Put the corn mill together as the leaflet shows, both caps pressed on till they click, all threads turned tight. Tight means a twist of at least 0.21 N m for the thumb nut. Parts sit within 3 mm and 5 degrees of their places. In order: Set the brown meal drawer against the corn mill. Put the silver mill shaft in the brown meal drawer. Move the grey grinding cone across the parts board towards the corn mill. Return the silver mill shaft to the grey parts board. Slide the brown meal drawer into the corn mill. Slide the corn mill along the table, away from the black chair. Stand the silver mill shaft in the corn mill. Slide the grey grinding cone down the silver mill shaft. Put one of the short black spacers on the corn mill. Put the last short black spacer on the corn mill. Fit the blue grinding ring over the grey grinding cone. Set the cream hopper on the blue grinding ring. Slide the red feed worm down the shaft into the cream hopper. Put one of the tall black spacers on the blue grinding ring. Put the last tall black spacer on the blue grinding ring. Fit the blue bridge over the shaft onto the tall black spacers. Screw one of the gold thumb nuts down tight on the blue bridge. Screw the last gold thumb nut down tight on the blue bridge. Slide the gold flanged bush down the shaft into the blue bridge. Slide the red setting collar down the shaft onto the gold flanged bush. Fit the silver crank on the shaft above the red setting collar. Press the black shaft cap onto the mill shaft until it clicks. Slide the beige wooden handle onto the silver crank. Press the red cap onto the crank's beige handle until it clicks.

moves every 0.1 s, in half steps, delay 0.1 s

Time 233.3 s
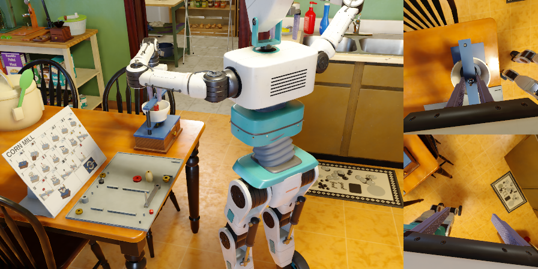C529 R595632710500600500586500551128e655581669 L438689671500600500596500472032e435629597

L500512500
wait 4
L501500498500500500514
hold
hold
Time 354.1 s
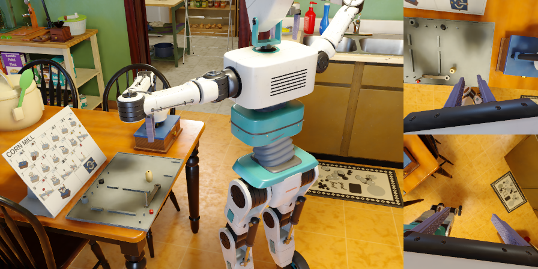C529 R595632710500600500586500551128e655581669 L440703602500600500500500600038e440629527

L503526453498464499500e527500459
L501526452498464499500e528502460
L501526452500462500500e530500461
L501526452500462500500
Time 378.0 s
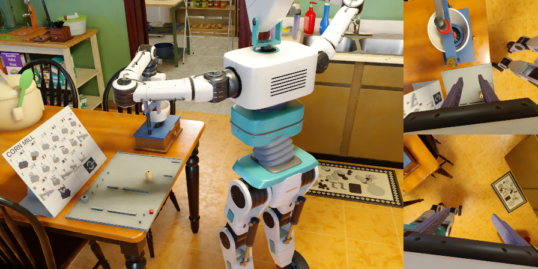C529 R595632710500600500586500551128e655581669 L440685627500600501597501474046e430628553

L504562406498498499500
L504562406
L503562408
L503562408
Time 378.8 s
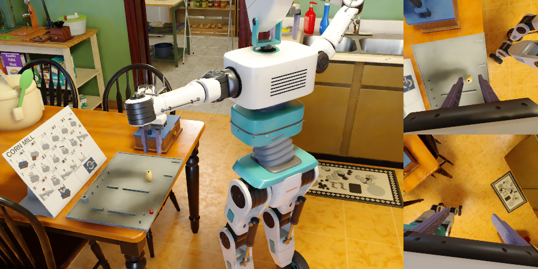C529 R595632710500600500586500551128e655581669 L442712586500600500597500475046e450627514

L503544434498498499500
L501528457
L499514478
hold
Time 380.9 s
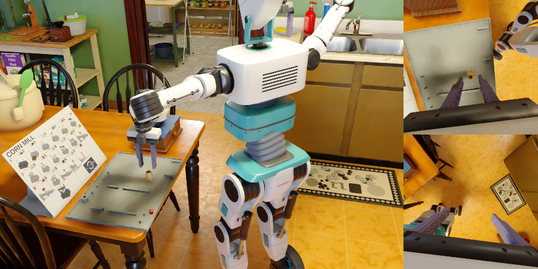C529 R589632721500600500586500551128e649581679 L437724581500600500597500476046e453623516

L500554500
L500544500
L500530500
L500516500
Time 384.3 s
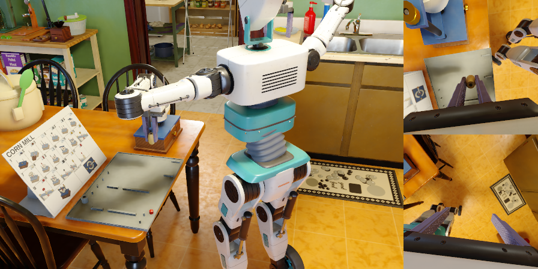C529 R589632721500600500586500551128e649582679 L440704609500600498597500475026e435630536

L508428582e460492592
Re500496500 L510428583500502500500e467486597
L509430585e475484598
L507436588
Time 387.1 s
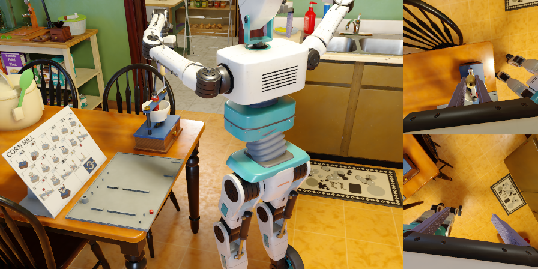C529 R589632721500600500586500551128e649581679 L447664700498600496596501472026e446611630

L498536499
L497548497
L499556497
L499548497
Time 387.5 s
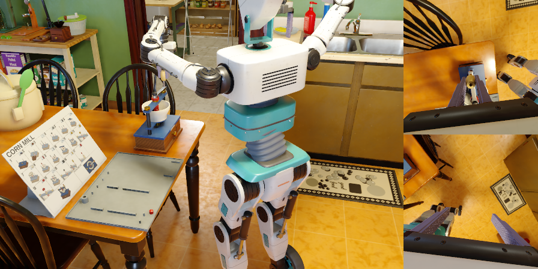C529 R589632721500600500586500551128e649581679 L447672700498600496596501472026e444615629

L499532497
hold
hold
L500500500
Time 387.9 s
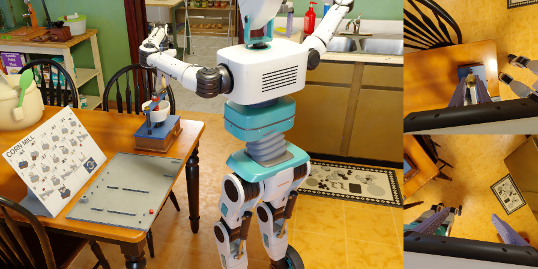C529 R589632721500600500586500551128e649581679 L447679700498600496596501472026e443619628

hold
L500502500500500500516
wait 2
L500500500
hold
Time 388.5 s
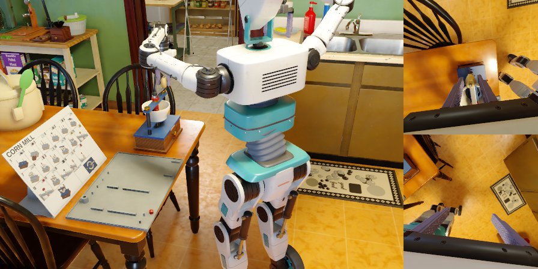C529 R589632721500600500586500551128e649581679 L447680700498600496596501472042e443619628

hold
L500474500
L499448497
L500428491e506460496
L499424478500502500492
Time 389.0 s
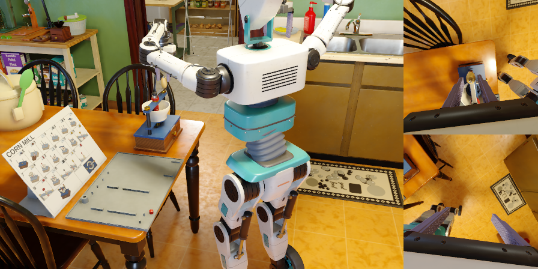C529 R589632721500600500586500551128e649581679 L447672699498600496596500472042e443617628

L494454443500504500500
L490494408500504500500
L487518394500504500500
L488528392499506497500
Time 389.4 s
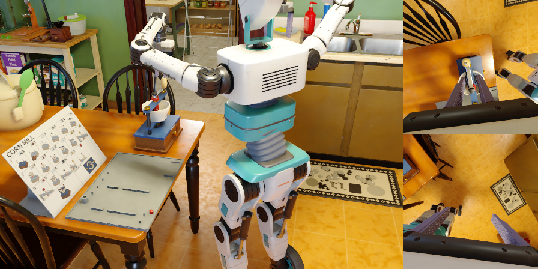C529 R589632721500600500586500551128e649581679 L445665685497600497595502470034e437612617

L492532394497506497500e455516402
L491532396499506497500
L489530395
L490532393498504499500
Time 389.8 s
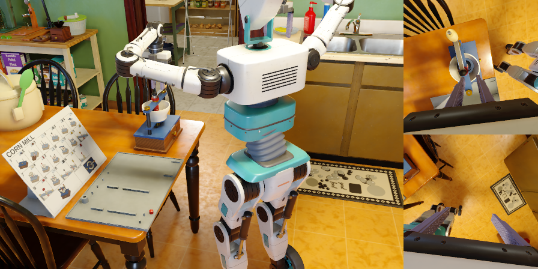C529 R589632721500600500586500551128e649581679 L443671662498600498594502465034e426616595

L490534393498506499500
L489536395499506497500
L488538397497506497500
L490540398496506498500
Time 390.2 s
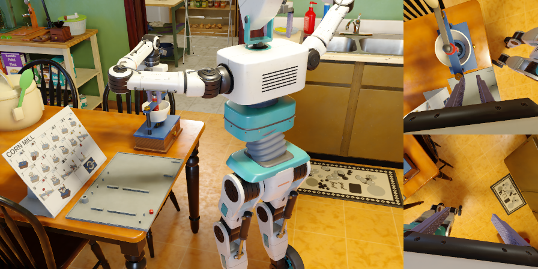C529 R589632721500600500586500551128e649581679 L441678640498600499592501462034e423622572

L491542400498504499500
L491544400500504500500
L489546399500506500500
L490548402498506499500
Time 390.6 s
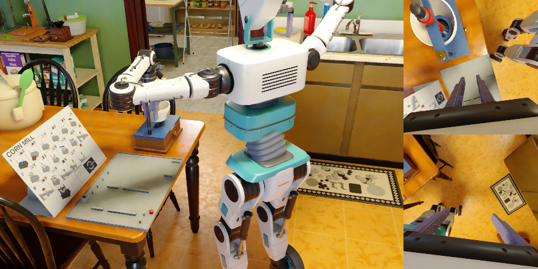C529 R589632721500600500586500551128e649581679 L439688618498600499591501459034e429628548

L490548402498506499500
L490548404e575518402
L490548402500504500500e586520409
L492546403500506500500
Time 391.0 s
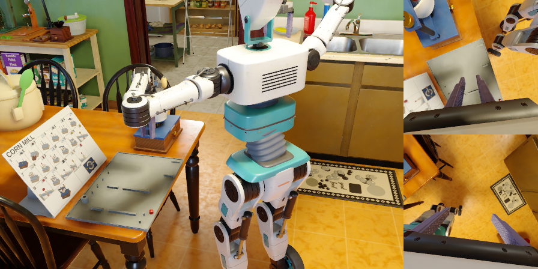C529 R589632721500600500586500551128e649581679 L437698596499600499589501455034e443632525

L497546403500506500500
L501548402498506499500
L506546402500504500500e600496450
L507546403500504500500e602498457
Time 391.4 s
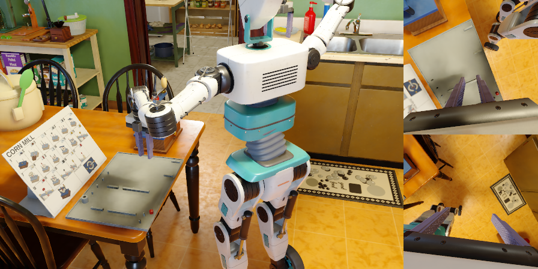C529 R589632721500600500586500551128e649581679 L437709575499600499587500451034e464633508

L514546403500504500500
L518548403500506500500e584454478
L518548403500506500500e561426490
L518546403500504500500e536418503
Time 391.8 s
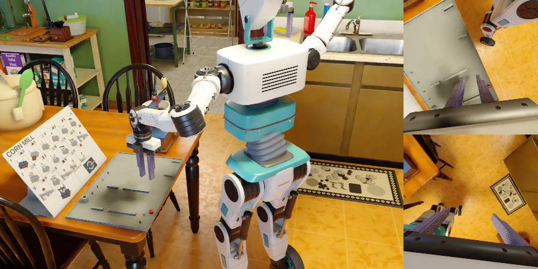C529 R589632721500600500586500551128e649581679 L441719554500600500585500448034e485628501

L517544407500504500500e516420509
L516540413500504500500e498430514
L512530433500504500500e487448514
L507520455e486468511
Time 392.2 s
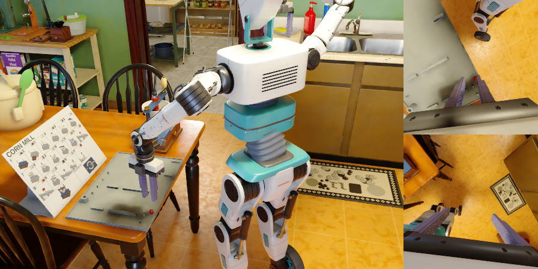C529 R589632721500600500586500551128e649581679 L444729534500600500584500445034e490612502

L503510477e491484507
hold
hold
hold
L499514502e478498506
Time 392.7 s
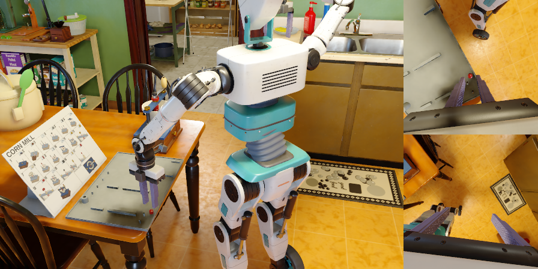C529 R589632721500600500586500551128e649581679 L445731530500600500583500445034e488607504

L499530502e459496508
L500536500e448498514
L500534500e450500515
L502526501e462502512
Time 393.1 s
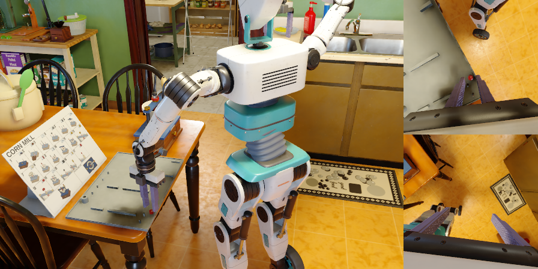C529 R589632721500600500586500551128e649581679 L445736530500600500583500445034e480607506

L500518500e474502509
hold
hold
hold
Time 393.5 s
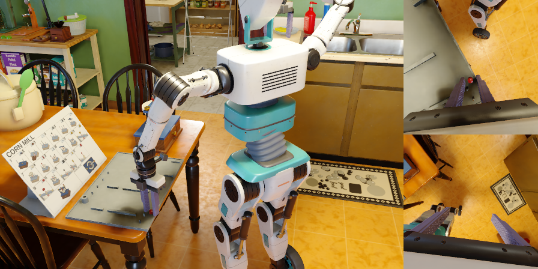C529 R589632721500600500586500551128e649581679 L445740530500600500583500445034e474607508

L502500501500500500466
Le491496505
hold
hold
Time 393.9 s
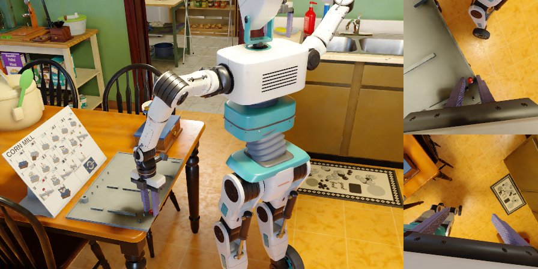C529 R589632721500600500586500551128e649581679 L445740531500600500583500445034e474607508

hold
hold
hold
hold
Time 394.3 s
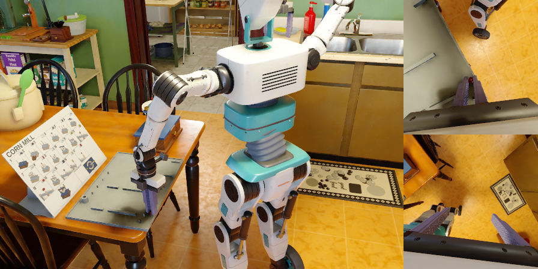C529 R589632721500600500586500551128e649581679 L445740530500600500583500445015e473607508

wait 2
L499478502e494472513
L499454508e497448523
L495442533e502452520
L488442562500498500500e505468513
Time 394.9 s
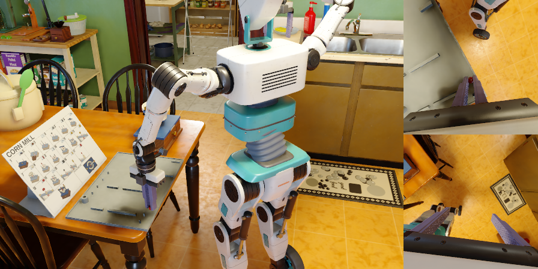C529 R589632721500600500586500551128e649581679 L445733532500600500583500445015e473601511

L484448582500496500500e496484509
L482454590500494500500e486496507
L483456595500494500500e477506507
L483456595500496500500e470512509
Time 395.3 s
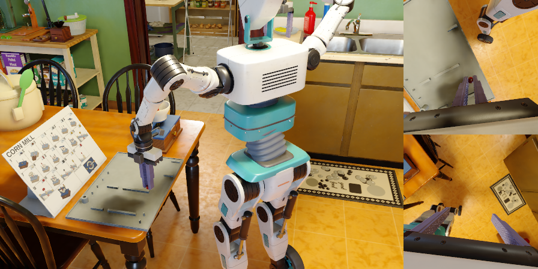C529 R589632721500600500586500551128e649581679 L441722550500600499585500448015e472596513

L483456595500496500500e463516510
L484456596500494500500e455522513
L488456597e450530515
L493454597502496501500
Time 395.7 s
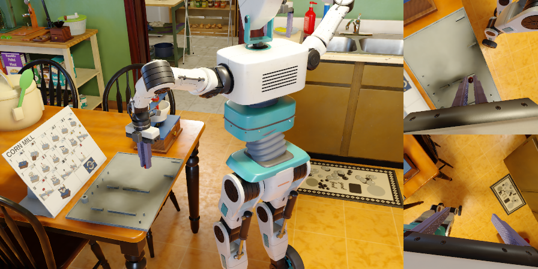C529 R589632721500600500586500551128e649581679 L437712570500600498587500451015e464600515

L497454597501494503500
L501456597500494500500
L506456596500496500500
L508456597500496500500
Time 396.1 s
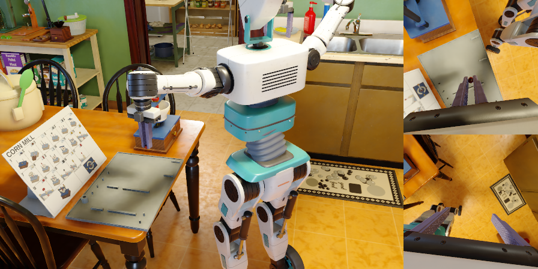C529 R589632721500600500586500551128e649581679 L437702591499600498589500454015e451608521

L510456596500494500500
L510456596500494500500
L510456596500496500500
L508456597500496500500e444590619
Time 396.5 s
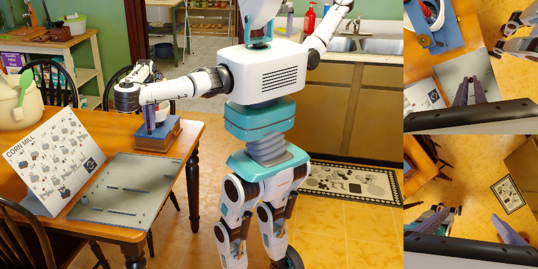C529 R589632721500600500586500551128e649581679 L439692612499600498590500457015e435624536

L508456597499494502500e456572631
L510456598499494502500e468542632
L511458599499496502500e480510626
L511460599500496500500e489480611
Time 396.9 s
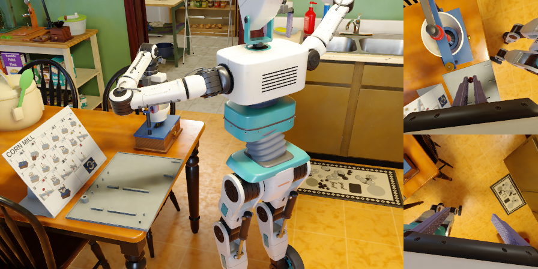C529 R589632721500600500586500551128e649581679 L441682633499600497592500461015e425639563

L511464601500496500500e496462603
L511466601502494501500e504452596
Re500498500 L511466601501494503500e511444590
L509466600502496501500e519436582
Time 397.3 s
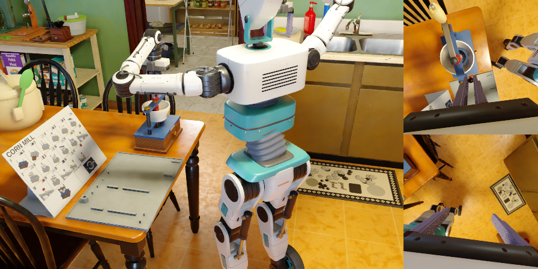C529 R589632721500600500586500551128e649581679 L443674655498600496594500465015e424633587

L509466600502496501500e528432582
L510466602502494501500e537434581
L510466602502494501500e546448585
L509466600502496501500
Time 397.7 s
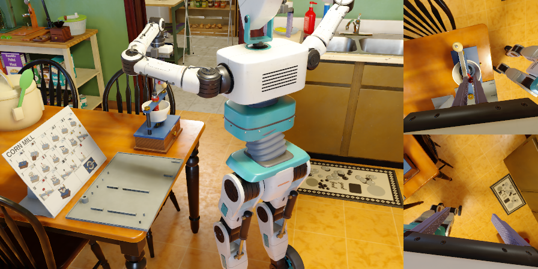C529 R589632721500600500586500551128e649581679 L445666677498600495595500469015e430618607

L508468597502496501500
L508472591502496501500
L506480570
L503486547504498502500
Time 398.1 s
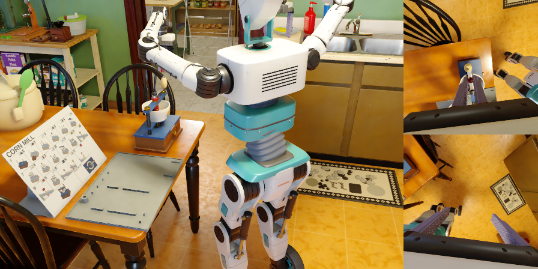C529 R589632721500600500586500551128e649581679 L447659696499600494596500472015e443612626

L500494524
hold
hold
L497502501500500500500
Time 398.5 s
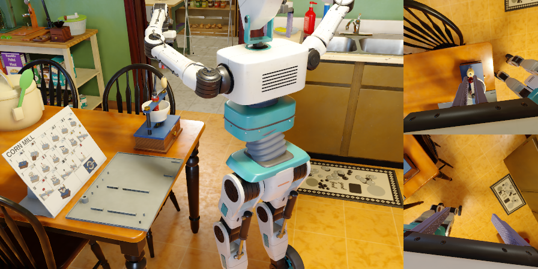C529 R589632721500600500586500551128e649581679 L448657701498600496596501472015e449610632

hold
hold
L499518497
L500536496
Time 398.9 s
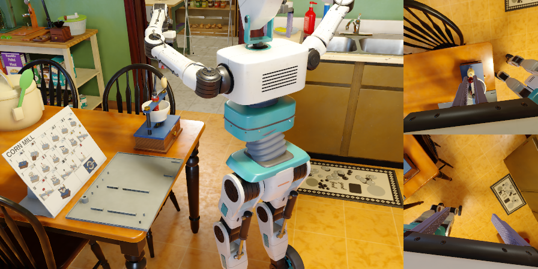C529 R589632721500600500586500551128e649581679 L447658701498600496596501472015e449610632

L499540497
L498536499
L500528500502500501500
L500520500
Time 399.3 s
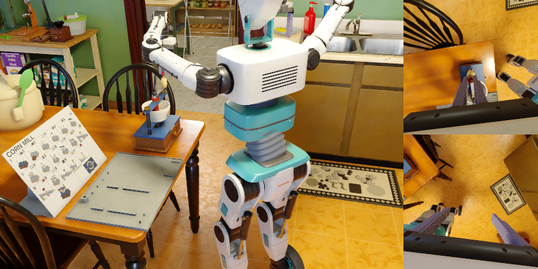C529 R589632721500600500586500551128e649581679 L447666701498600496596501472015e446615630

L500516500e495502496
L500516500e497500497
L500516500
L500516500
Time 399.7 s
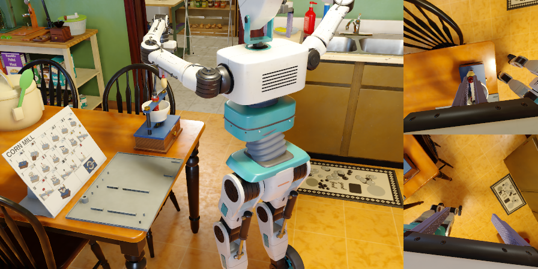C529 R589632721500600500586500551128e649581679 L447669701497600496596502472015e445616629

L500518500
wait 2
L498506499
L498498499
L498488499
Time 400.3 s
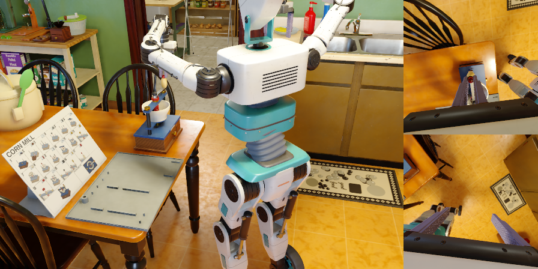C529 R589632721500600500586500551128e649581679 L447670701497600496596502472015e445616629

L501482498
L503484499
hold
hold
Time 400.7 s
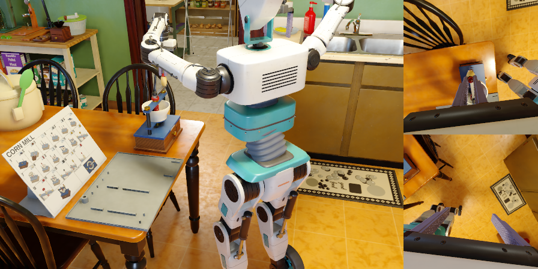C529 R589632721500600500586500551128e649581679 L447667700497600496596502472015e445615629

hold
L501504503
L501510503
L500512500
L500510500500500500515
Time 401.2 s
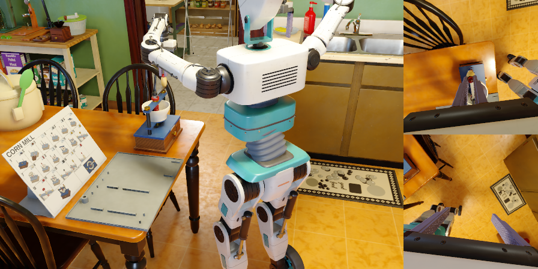C529 R589632721500600500586500551128e649581679 L447668701497600496596502472015e445616630

L498508499
hold
hold
L500500500
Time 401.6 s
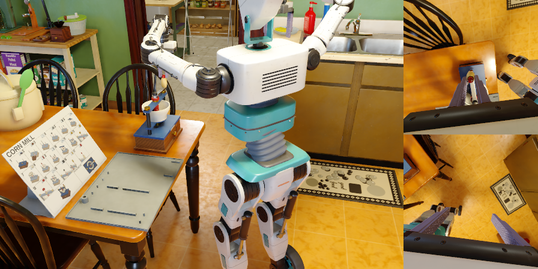C529 R589632721500600500586500551128e649581679 L447670701497600496596502472030e445616630

hold
hold
hold
L500476500
L504452495
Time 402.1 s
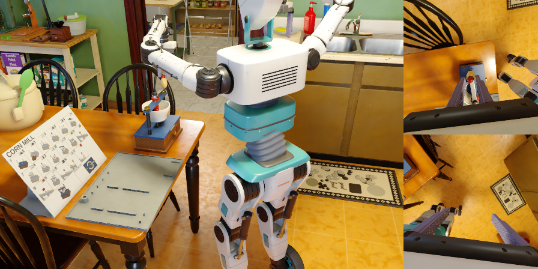C529 R589632721500600500586500551128e649581679 L447669700497600496596502472030e445616629

L525442478501500498500
L546448459501500498540e481468468
L562462444503500499540e472462453
L573480433503500497540e470466448
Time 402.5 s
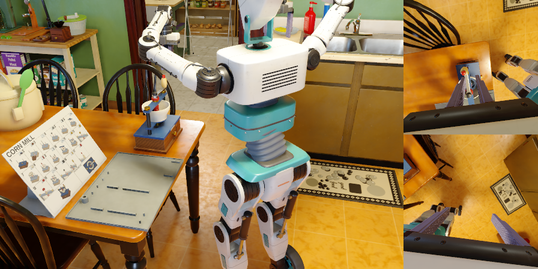C529 R589632721500600500586500551128e649581679 L454658695498600497596502472030e443611626

L576490431502500496540e474480454
L572492435502500496522e481490468
L557494450e488492477
L539496467e494496489
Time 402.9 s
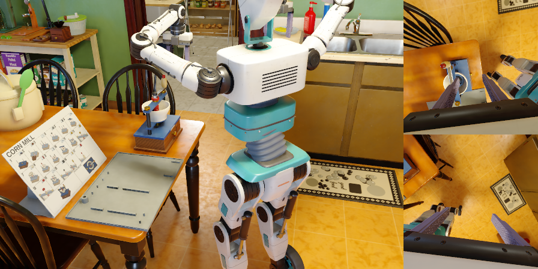C529 R589632721500600500586500551128e649581679 L469655681498600500596502472071e438606616

L521498483
L507500494499500497500
hold
hold
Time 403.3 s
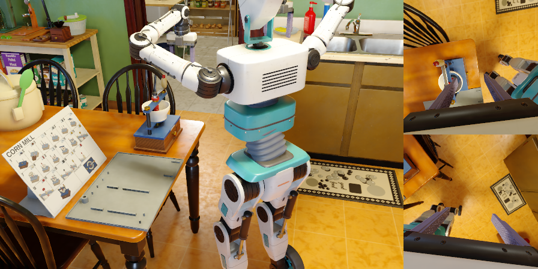C529 R589632721500600500586500551128e649581679 L473655678500600500596501472080e437605614

hold
hold
L485504513498500499460
L469508530497500501460
L455510544497500501460
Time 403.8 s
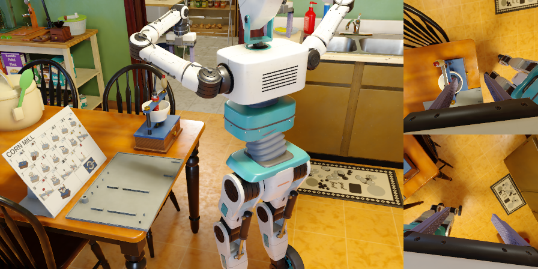C529 R589632721500600500586500551128e649581679 L472655679500600500596500472080e437606615

L445510550497500501461
L442512553497500501500
L439514554497500503500
L441512555497500503500
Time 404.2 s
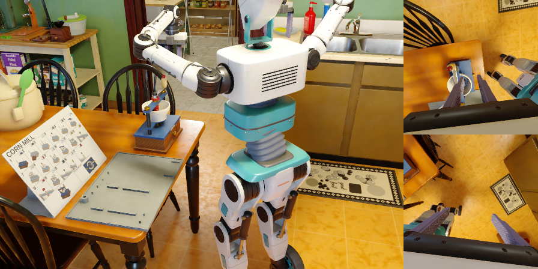C529 R589632721500600500586500551128e649581679 L461657689500600497596499472040e440608621

L445510552e535500539
L456510542498500504500
L468506528
L483502514
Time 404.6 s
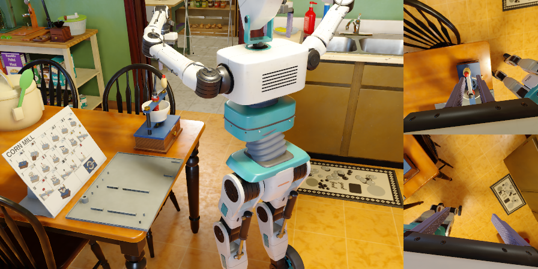C529 R589632721500600500586500551128e649581679 L449660699499600494596499473035e448609630

L493500506
hold
hold
L500516500
